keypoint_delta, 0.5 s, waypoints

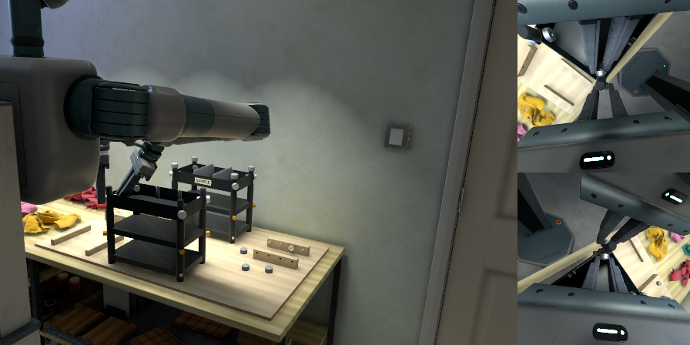R -437 485 1415, -55 83 1, -38 -26 89, 19. L -491 485 1393, -2 100 3, 39 3 -92, 23. Base. Camera 1511, 1 26 97, 100 -5 0

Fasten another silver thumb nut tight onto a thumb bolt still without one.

R501500501493495516508505482 L509502477473497571491489528 B500500500
